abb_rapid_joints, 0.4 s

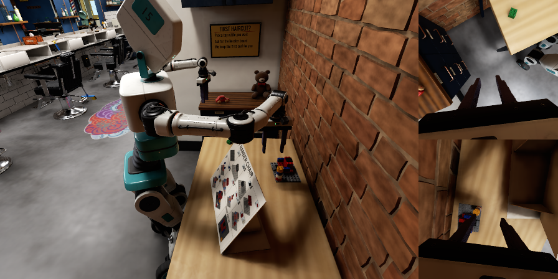R joints 92 37 -91 76 -89 91 -32, 554 -243 206, 0 -1 -100, -94 33 -1, 71. L joints 88 78 -84 98 90 -95 -22, 420 460 219, 0 0 -100, -66 -75 0, 44. Torso joints 350. Base. Camera 43 -996 819, 22 82 -53, 96 -29 -5
T_ROB_R: MoveAbsJ [91.7,37.3,-91.0,76.5,-89.4,90.8,-31.7], vmax, fine, tool0;
T_ROB_R: g_MoveTo 71.3;
T_ROB_L: MoveAbsJ [88.2,78.3,-83.8,97.7,90.3,-94.6,-22.0], vmax, fine, tool0;
T_ROB_L: g_MoveTo 44.2;
Set_torso [350.2];
Set_base [0.0,0.0,0.0];

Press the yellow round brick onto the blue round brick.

T_ROB_R: MoveAbsJ [94.2,39.3,-92.2,80.0,-86.9,91.3,-30.2], vmax, fine, tool0;
T_ROB_R: g_MoveTo 79.8;
T_ROB_L: MoveAbsJ [88.4,78.3,-83.9,97.7,90.3,-94.7,-22.0], vmax, fine, tool0;
Set_torso [348.8];
